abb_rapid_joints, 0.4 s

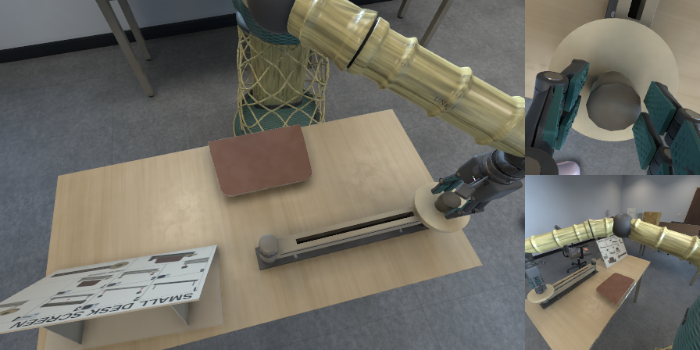R joints 103 -10 65 56 -63 -76 -38, 828 295 903, 0 -1 -100, -99 -14 0, 52. Torso joints 585. Base. Camera 1043 -153 1507, -46 2 -89, 7 100 -1
MoveAbsJ [103.5,-10.5,65.0,56.0,-63.2,-76.1,-37.8], vmax, fine, tool0;
g_MoveTo 51.9;
Set_torso [585.1];
Set_base [0.0,0.0,0.0];

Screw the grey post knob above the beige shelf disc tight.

MoveAbsJ [101.2,-9.4,69.4,56.4,-68.2,-78.2,-84.2], vmax, fine, tool0;
